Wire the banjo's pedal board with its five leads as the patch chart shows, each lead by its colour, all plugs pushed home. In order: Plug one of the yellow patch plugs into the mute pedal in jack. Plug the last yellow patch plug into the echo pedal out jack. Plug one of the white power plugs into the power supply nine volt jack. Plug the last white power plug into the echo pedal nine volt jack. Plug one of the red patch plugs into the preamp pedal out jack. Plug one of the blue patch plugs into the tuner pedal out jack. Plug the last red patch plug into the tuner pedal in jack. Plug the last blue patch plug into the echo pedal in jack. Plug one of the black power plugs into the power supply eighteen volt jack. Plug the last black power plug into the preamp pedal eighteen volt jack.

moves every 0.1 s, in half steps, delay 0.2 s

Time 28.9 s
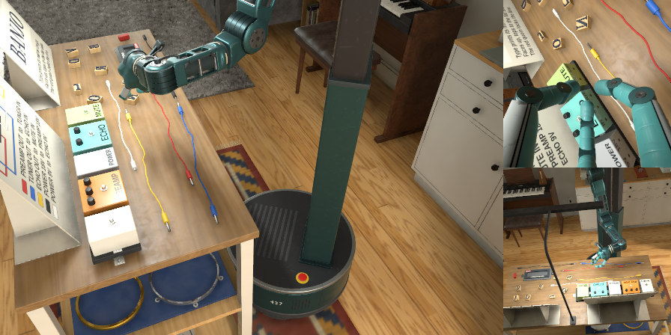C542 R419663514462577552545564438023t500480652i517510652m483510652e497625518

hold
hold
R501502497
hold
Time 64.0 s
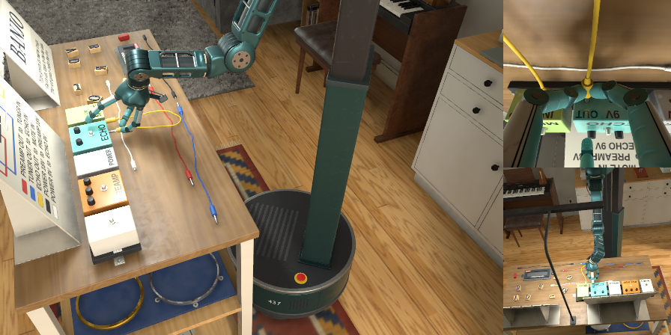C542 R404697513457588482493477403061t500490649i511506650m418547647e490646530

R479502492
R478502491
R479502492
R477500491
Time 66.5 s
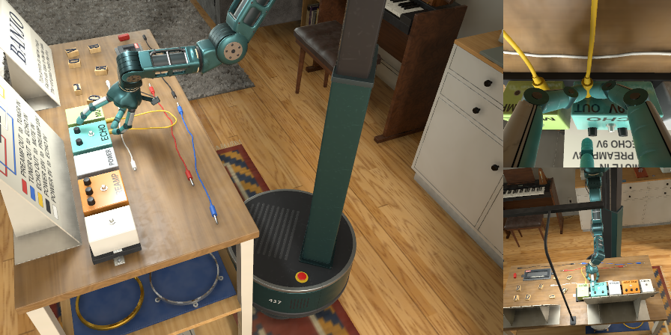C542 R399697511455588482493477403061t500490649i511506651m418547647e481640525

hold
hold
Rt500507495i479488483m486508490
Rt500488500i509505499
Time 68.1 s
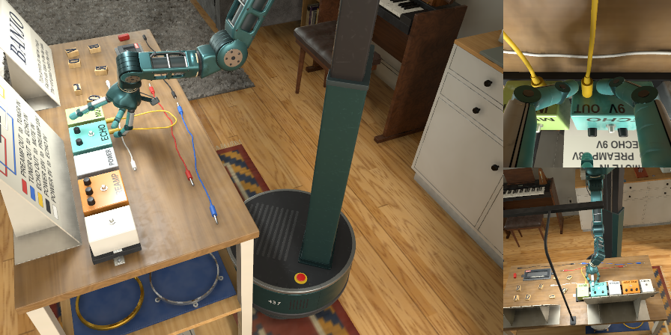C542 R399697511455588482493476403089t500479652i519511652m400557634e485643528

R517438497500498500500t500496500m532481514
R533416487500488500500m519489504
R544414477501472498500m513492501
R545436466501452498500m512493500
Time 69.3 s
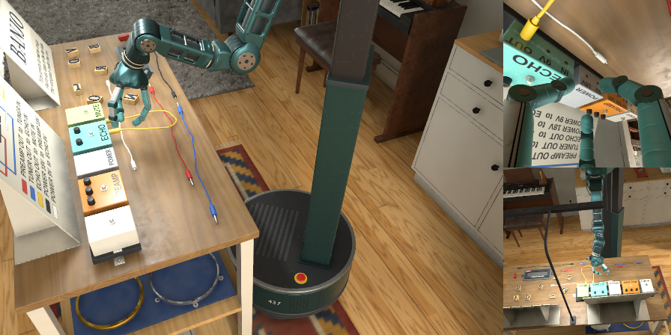C542 R417680494490589456574477437047t500474652i522513652m463521652e494647531

R509540482500472500500m510494500
R504528491500486500500t500503499i497498499m502499499
Rt500508497i490494496m507496497
Rt500499500i501500500m503498500
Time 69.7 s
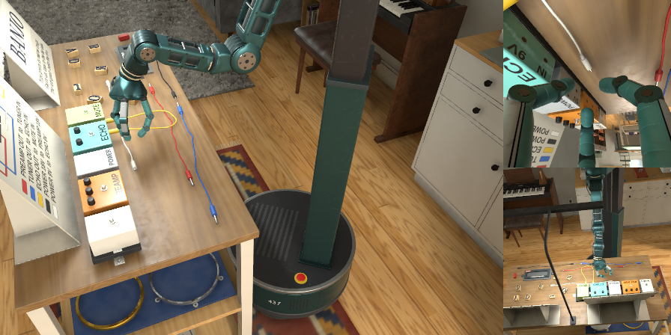C542 R419687490501589455587477456038t500474652i522513652m473515652e494648531

Rt500501500i498499499m505497499
Rt500495502i506503503m501499502
Ri504502502
hold
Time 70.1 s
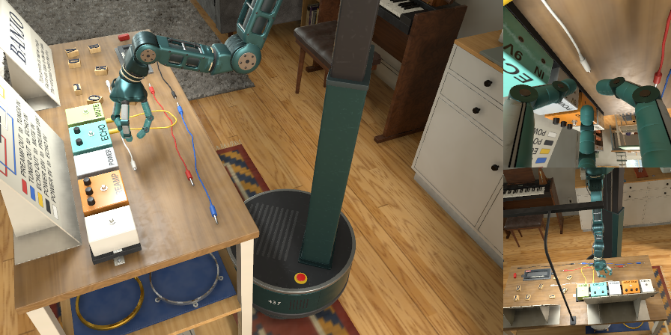C542 R419687491501589455587477456031t500476652i519511651m478513651e494648531

hold
hold
R502508477500498500500
R506516454500496500500
R504536451
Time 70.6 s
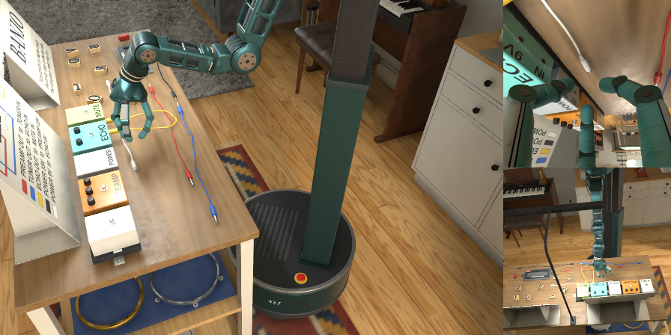C542 R419687490501589455587477456036t500474653i523513653m477513653e494647531

R500556462500498500500
R499566479
R498566490
R498554499499500502500
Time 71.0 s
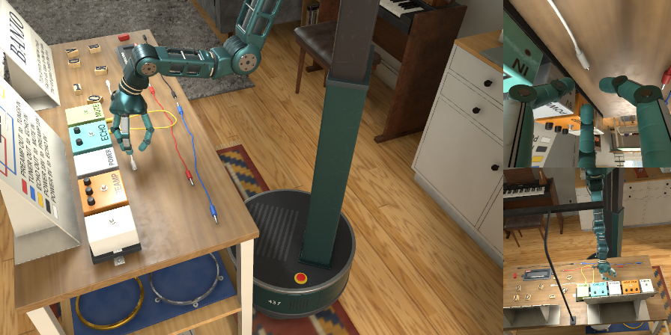C542 R420695481502589455588477458036t500474653i523513653m477513653e494647528

R500540500
R509522504
R519510507
R526508510
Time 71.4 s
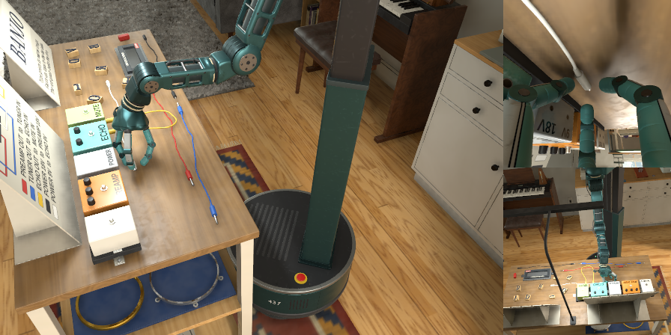C542 R420704481501589454588478459035t500474652i522513653m477513653e494647529

R526506510
R526506510
R524504509i502501500
R516492508
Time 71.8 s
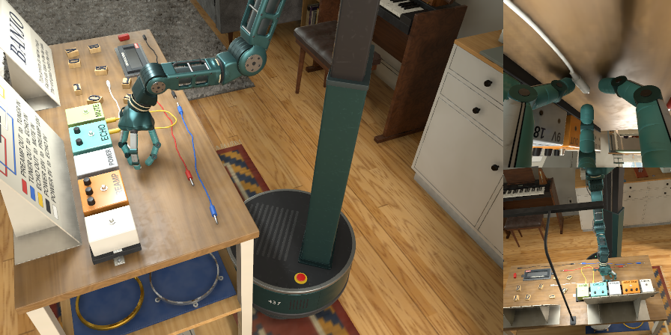C542 R424704483501589454588478459035t500474652i522513652m477513653e499649531

R506476505501498498500
R495456511500492500500
R487446518500482500500i499500500
R482452529501468498500
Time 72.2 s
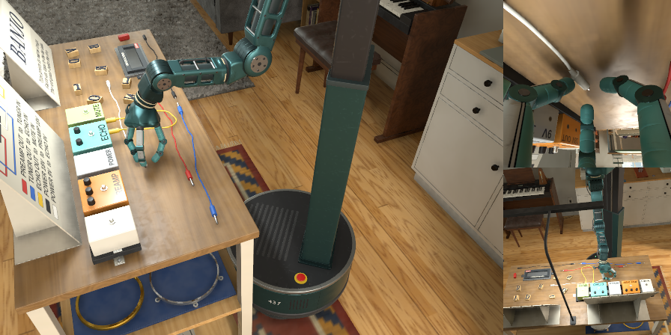C542 R427701485502589455589478459037t500474653i523514652m477513653e501650532

R478464532501458498500
R476476535500460500500
R479484534500468500500
R487494523500482500500
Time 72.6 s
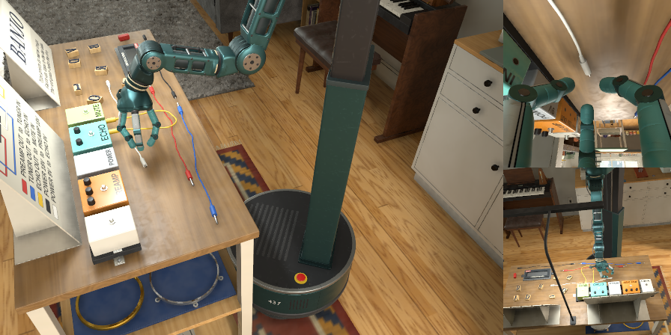C542 R424691490512589456596478481036t500474653i523513652m477513653e494648533

hold
hold
hold
R504518487t500505500i496498500m505497500
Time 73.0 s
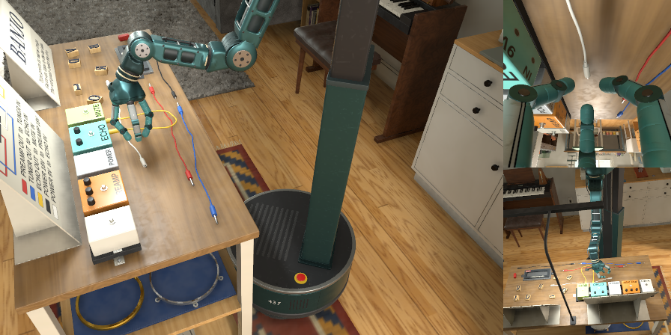C542 R421690494517589458597478492036t500474653i523513652m477513653e492647534

R508534475501498498500
R511548468501494498500t500505500i496497500m505497500
R509552471500494500500t500501500i499499500m502499499
R509556476500494500500t500507497i491495496m509495495
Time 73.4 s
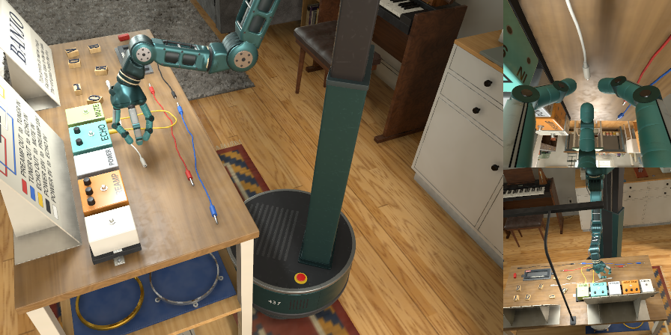C542 R423694491518589458597477493028t500478653i520511652m481511653e492647533

R505552485500496500500t500502500i498499500m501499500
R503544490t500505499i494497498m506497498
R502534496t500509496i489494494m511494494
R501520498t500498501i501501501m498501501
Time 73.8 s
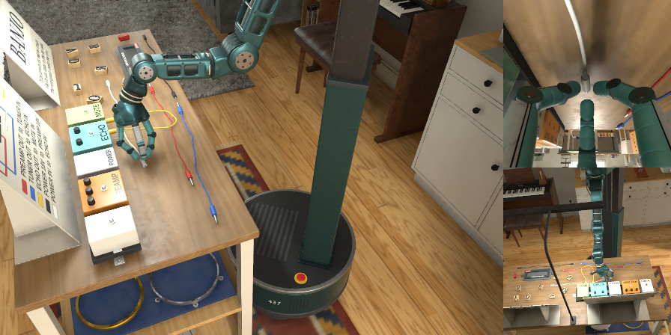C542 R424704487520589459597477496018t500482652i515509651m486508651e492647531

Rm496502503
Rt500493503i506504504m495503504
Rt500493503i505503503m495503504
Rm496503503
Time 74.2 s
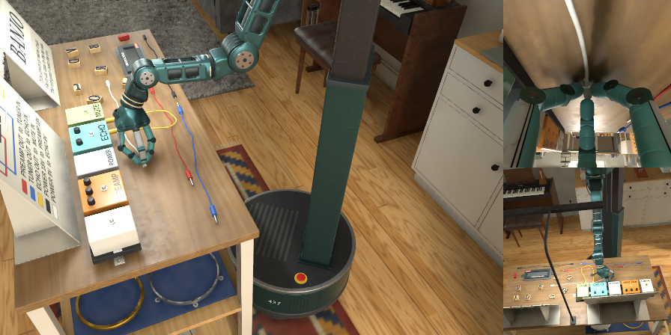C542 R424705486519589458597478497014t500485650i513508651m486508650e492647531

R502518501t500497503i502501502m502499500
Rt500500502i499499502m506496499
Rt500501502m507496499
Rt500497501i502501501m506497499
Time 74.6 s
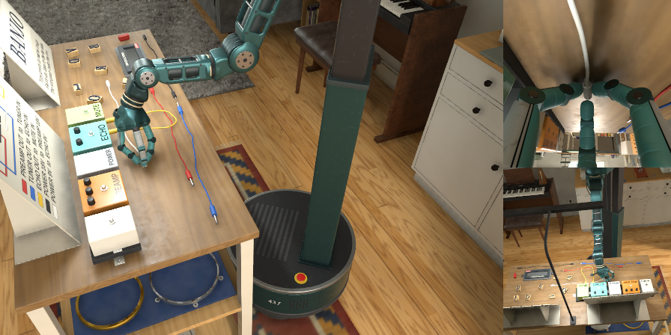C542 R424705486518589458598478496016t500485651i513508651m483510653e492647531

Rt500509495i487492492m515491491
Rt500521487i473484479m528484478
Rt500529480i465479467m537478465
Rt500526482m537479465
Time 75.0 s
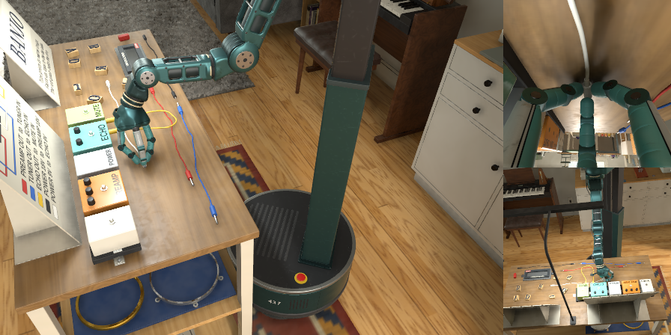C542 R424705486518589458597478496010t500488650i511506651m488507652e492647531

R502518505
hold
hold
Rm505497494
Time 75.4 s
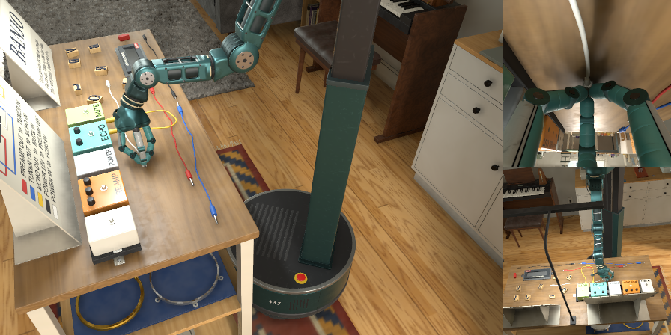C542 R424705486519589458597478497005t500492648i510506650m489506652e492647531

Rm489506501
Rm479512507
Rm479512506
Rm479512504
Rm478513501
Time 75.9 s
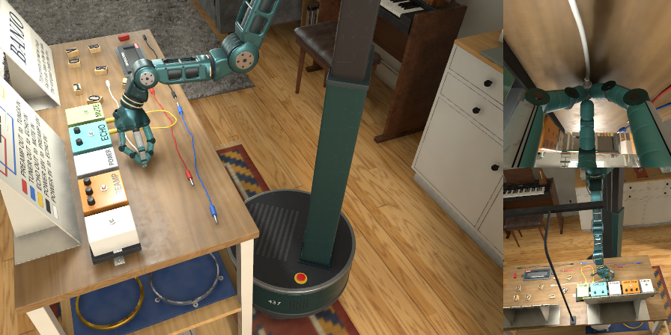C542 R424705486519589458597478497015t500492648i510506650m476514656e492647531

Rm478513500
Rm478513498
Ri467481469m478513495
Rm478513494
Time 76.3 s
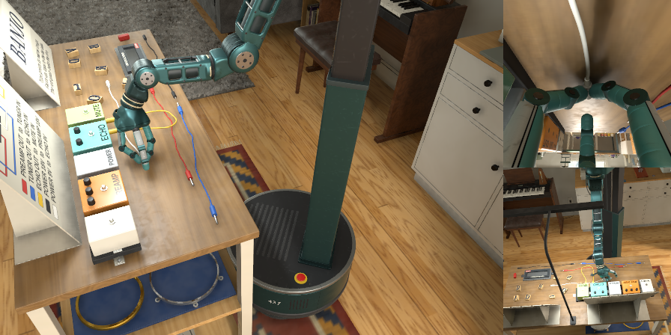C542 R424705486519589458597478497035t500492648i510506650m450529658e492647531

Rm478512492
hold
R501512507
R491492523501504498500
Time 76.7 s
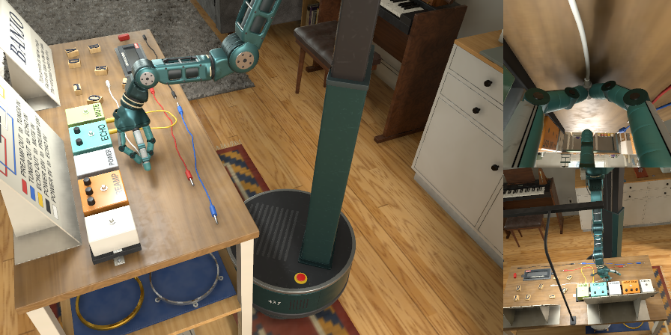C542 R424705486519589458597478496055t500492648i510506650m424544651e492647531

R482468538500512500500
R481450535500532500500
R493452523500550500500
R501460507500562500500
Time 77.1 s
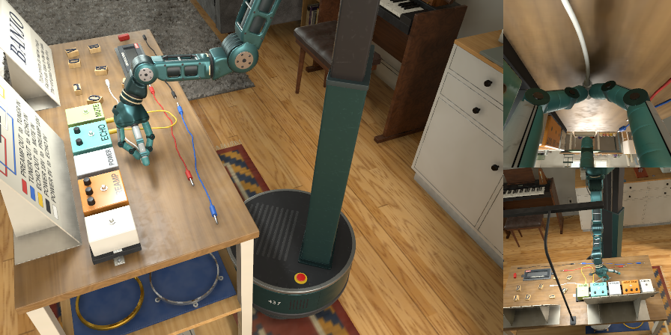C542 R422701491516589457597478491058t500492648i510506650m419547648e493648533

R506468496500566500500
R506474487501566498500
R507478481501566498500
R509482477501566498500
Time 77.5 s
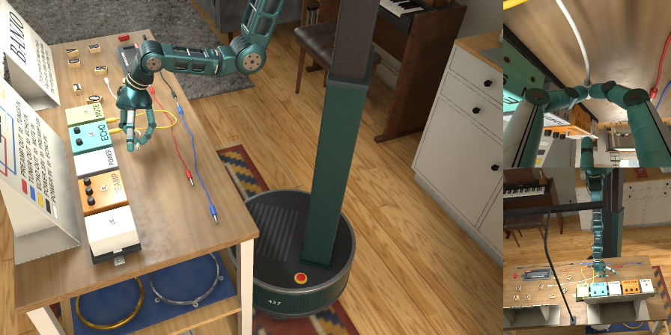C542 R422693492496589454584478450059t500492648i510506650m419547648e500649533

R512486475500566500500
R512490470500566500500
R512494466498566499500
R511502463498566499500
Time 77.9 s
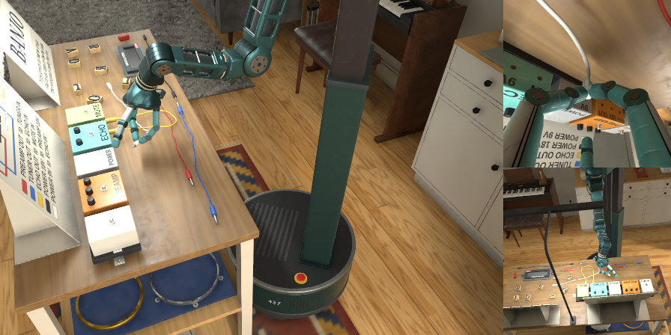C542 R423688488476589461552478417059t500492648i510506650m419547648e501649528

R510512460498566499500
R507526457498556499500
R503540457497544501500
R499546466500528500500
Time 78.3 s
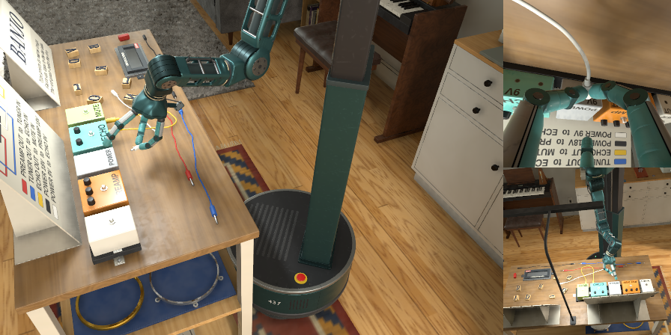C542 R426689481461589475509477403059t500492648i510506650m419547648e498646520

R495544478502514496500
R494528488
hold
hold
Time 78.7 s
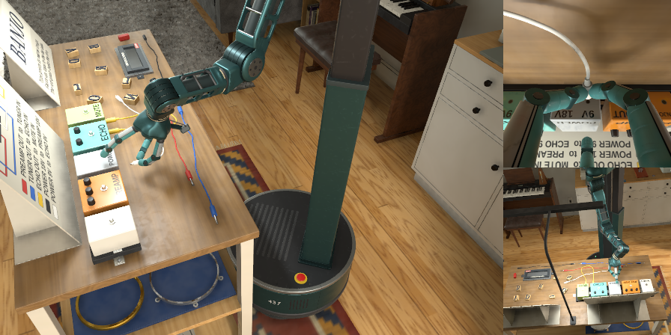C542 R425697475458589483492477403059t500492648i510506650m419547648e495643514

hold
R487502496
R475502492500498500500
R473500491
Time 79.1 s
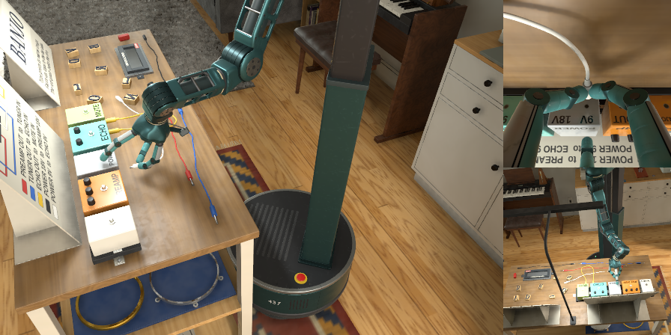C542 R425698475458589483492477403059t500492648i510506650m419547648e494643514

R479500492
R487502494
R489502495
hold
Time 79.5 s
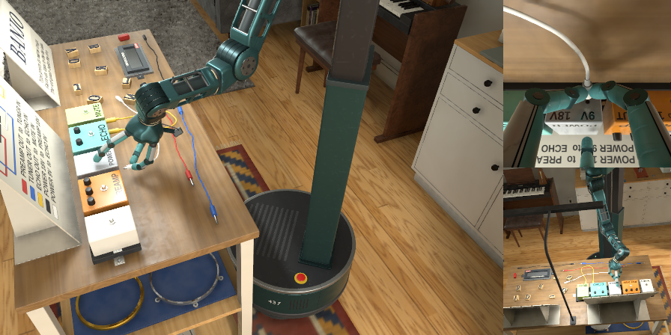C542 R420697473458589482493477403059t500492648i510506650m419547648e491641512

hold
hold
R496502498
R493502497
R489502495
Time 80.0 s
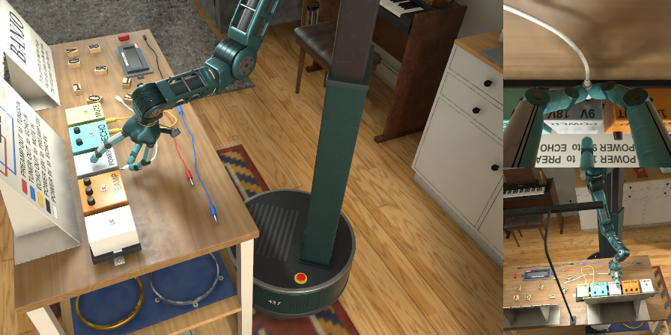C542 R419697473458589482493477403059t500492648i510506650m419547648e490640511

R487502494
R487502494499500502500
R486502493
hold
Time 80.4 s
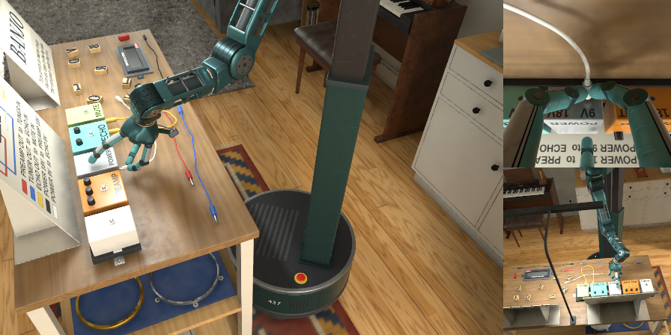C542 R418697472459589482493478403059t500492648i510506650m419547648e488639510

hold
hold
hold
R486500491498500504500
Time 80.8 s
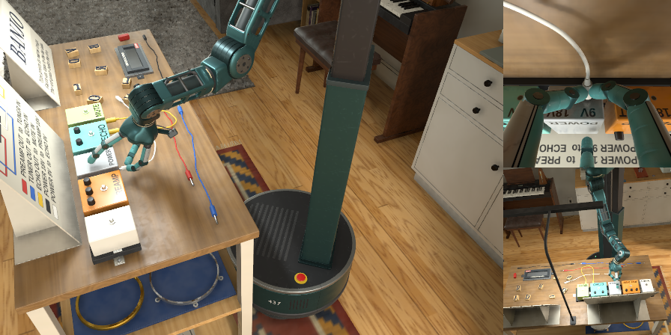C542 R418698472459589482493478403059t500492648i510506650m419547648e488639510

R483500490
R481498489
R479500488497500505500
R479500488
hold
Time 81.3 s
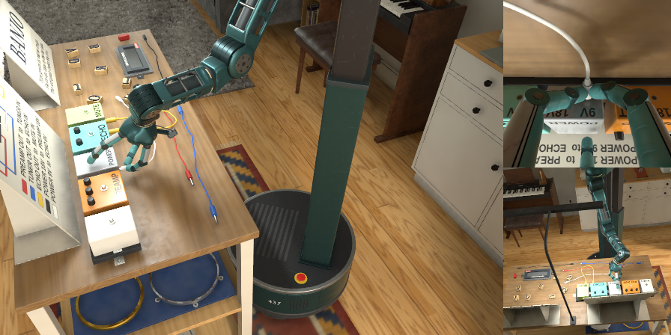C542 R417697472458589482493478403059t500492648i510506650m419547648e488639509

hold
hold
R477504487
R475504483
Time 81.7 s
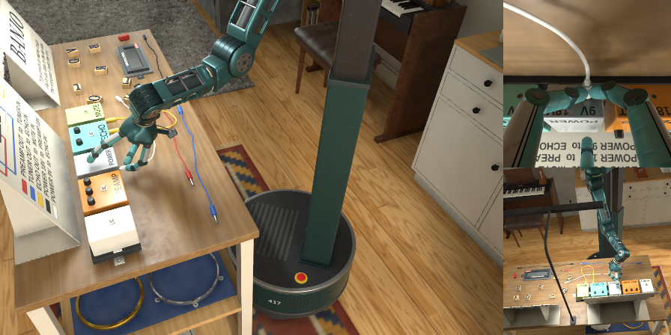C542 R417697472457589482493477403059t500492648i510506650m419547648e487638509

R473502483
R471502482
R468504483
R467506482
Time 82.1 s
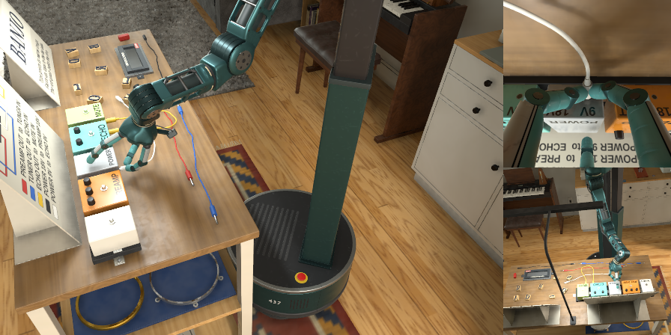C542 R417697472458589482493477403059t500492648i510506650m419547648e485636507

hold
hold
R477504487
R481504489
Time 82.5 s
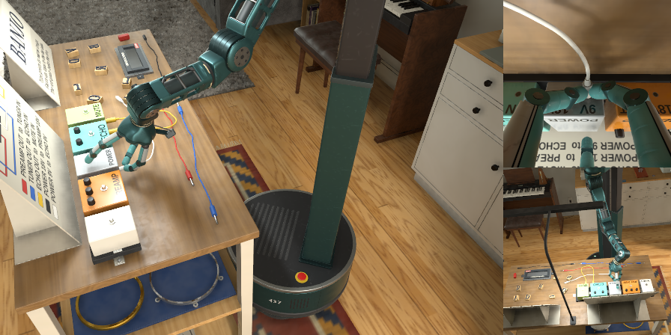C542 R416697472457589482493477403059t500492648i510506650m419547648e483634506

R485504490499500502500
R487504494500500500500
R491504496
R495504497
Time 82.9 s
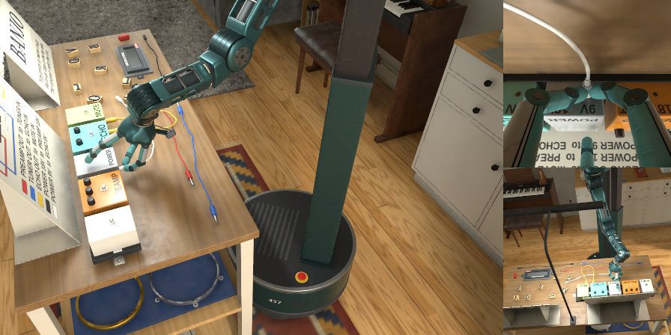C542 R416697472458589482493477403059t500492648i510506650m419547648e484635506

hold
hold
hold
Rt500507494i482489485m483510487
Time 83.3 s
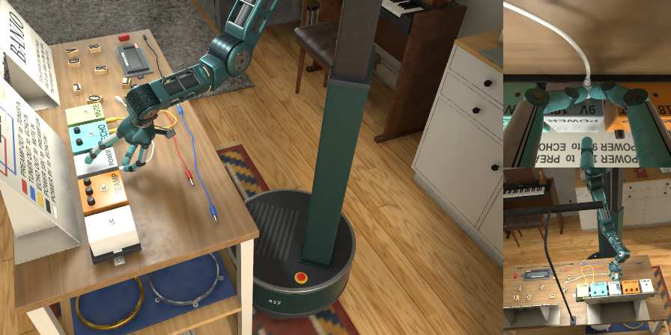C542 R416697472458589483493478403059t500492648i510506650m419547648e486638509

Rt500485499i509505499
Rt500488497
R495502502500500500500t500487498i509505499
Rt500496502i510506501
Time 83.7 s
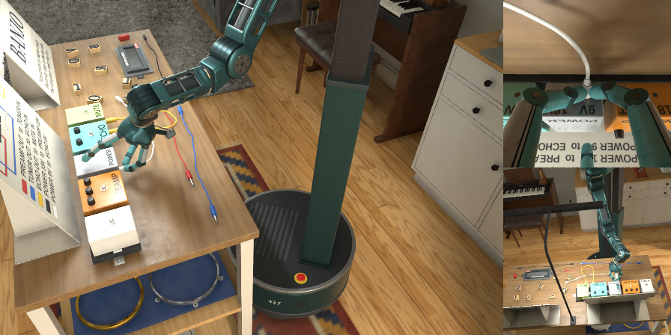C542 R416697471457589482493477403074t500486646i511507648m405555638e487638509

Rt500499505i504502503m498501498
Rt500501506i500500504
Rt500501504
hold
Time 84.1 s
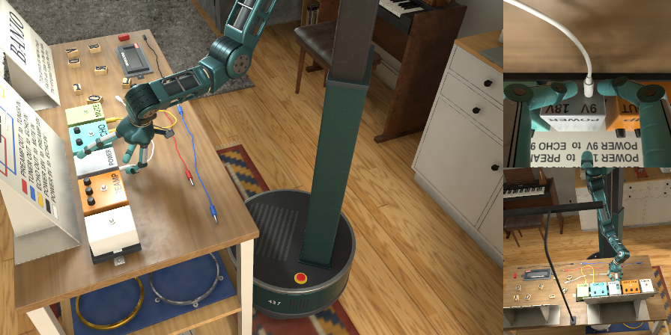C542 R416697472458589482493477403090t500478649i522512650m402557635e487638510

Rt500500501
hold
hold
R499470497497496507500t500495500i504502500m531482518
R496438500490494515500m535480518
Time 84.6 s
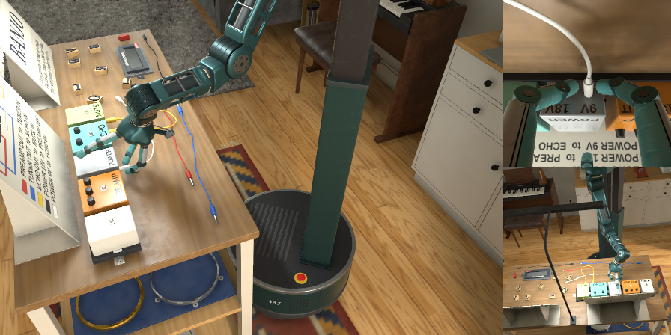C542 R416697472458589482493477403088t500478652i519511652m401557634e487638510

R483416512478504523500m531482514
R468414529466520526500m518489504
R451428541457534524500m513492501
R441450549453546520500m511494500
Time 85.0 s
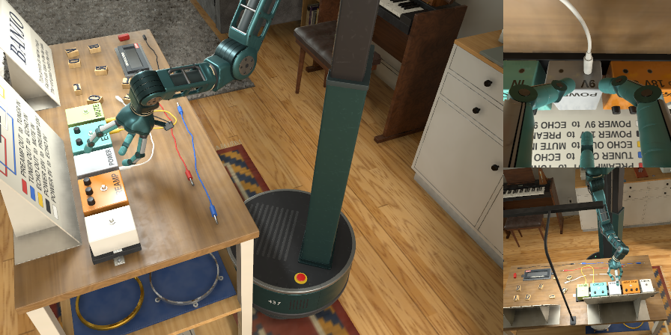C542 R413684473447581473495466406069t500474652i523513652m435538652e492643516

R438470555451552514500m511494500
R441480558453552511500m511494500
R445484564456554508500m511494500
R449486569457554506500m511494500
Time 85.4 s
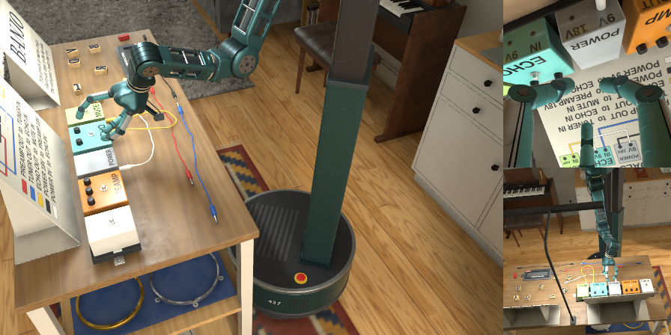C542 R401673483428563470474436428058t500474652i523513652m449530652e491645522

R453490571455556505500m511494500
R457496575456556503500m510494500
R463502578457556502500m510494500
R466504579458556500500m510494500
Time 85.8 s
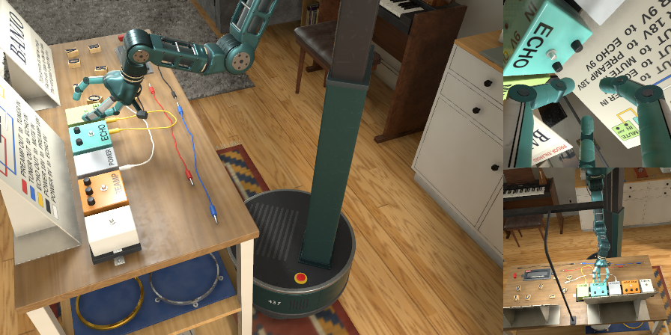C542 R390670497416552483456417466048t500474652i523513652m461522652e488645528

R473506580456556499500m510494500
R477506580457556497500t500502499i497499499m502499499
R483512581457556497500t500509497i488493496m509495497
R488514581458556495500t500500501i500500501m503498500
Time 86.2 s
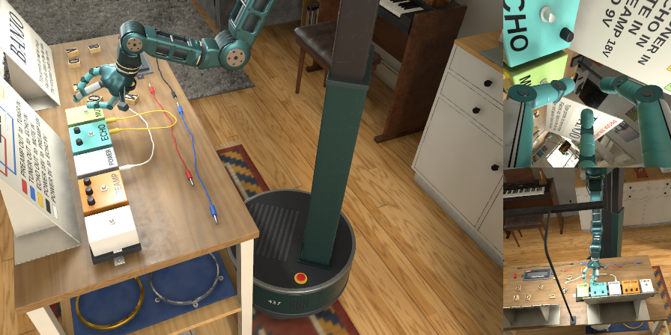C542 R384670514413550502451414512039t500474652i523513652m473516652e486644533

R493518579458556495500t500497501i503502501m502499501
R497518576459556493500t500496501i505503501
R503520572457556493500t500498501i503502501m501500501
R505520569457556493500t500499500
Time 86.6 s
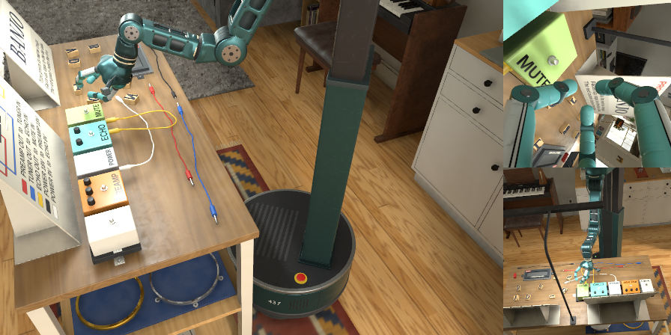C542 R382673531420556520462426555035t500475652i521512652m476514652e485644538

R508522566455554492500
R512522563456554490500
R514524558454554489500
R517524553454552489500
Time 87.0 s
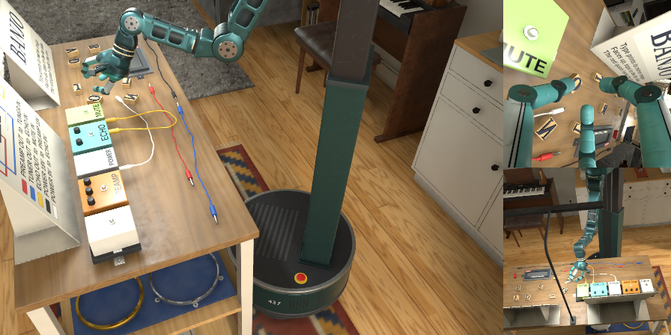C542 R384677546434569529486450585036t500473652i523513653m477513653e484644543

R520522547454552489500
R519518543454552489500
R521518539452550488500
R520516536452548488500
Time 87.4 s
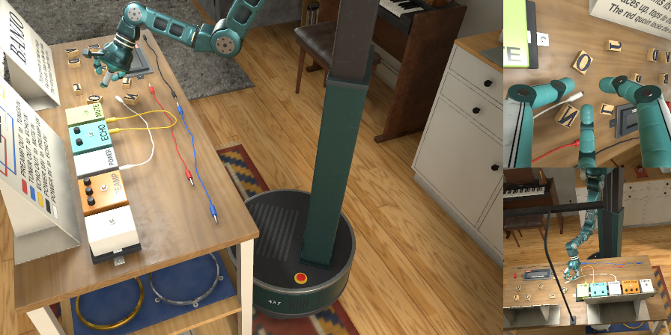C542 R388681557451583526518480596036t500473652i523513653m477513653e484643549

R520512532450548489500
R518508527450548489500
R517504524448548488500
R516502523448546488500
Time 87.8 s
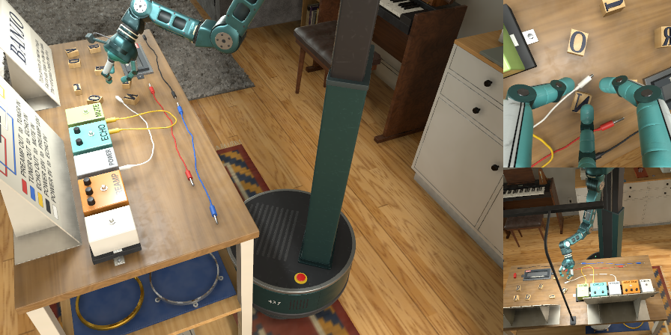C542 R393684563465593509551511585036t500473652i523513653m477513653e485643554

R514498522447544490500
R512496521447542490500
R511496519449540491500
R507498517452536493500
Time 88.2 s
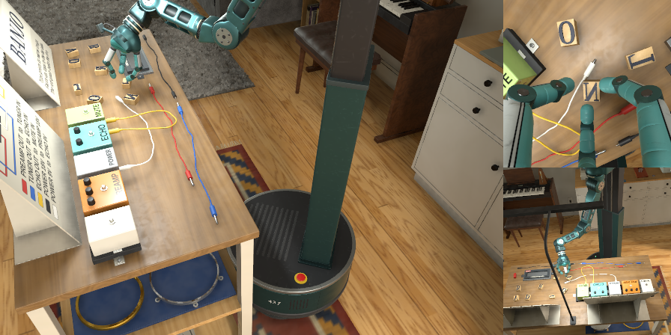C542 R396684567472594484576533556036t500473652i523513653m477513653e486643560

R505514513463528493500
R505526509476518495500
R503522504490510497500
R500512500
